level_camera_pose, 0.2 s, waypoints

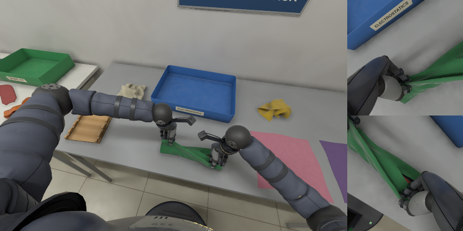R 165 597 199, -15 84 -52, 12 54 83, 0, tips 16 40 123, 21 52 126, 4 50 125, -13 47 122, -28 49 110. L -10 589 304, -2 90 -43, -18 -42 -89, 0, tips 14 -38 124, 22 -49 125, 4 -48 124, -12 -47 122, -28 -49 109. Base. Head 10 52. Camera 642, 0 79 61, 100 0 0
R541649300485584448512554583000t500500500i500500500m500500500r500500500l500500500 L497647326498590457482458411000t500500500i500500500m500500500r500500500l500500500 B500500500 E500500

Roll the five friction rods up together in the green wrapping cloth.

R542648303485583447512555583000t501515494i499489496m500497498 L498647327498590455482456412000t502483493i497512495m501502499
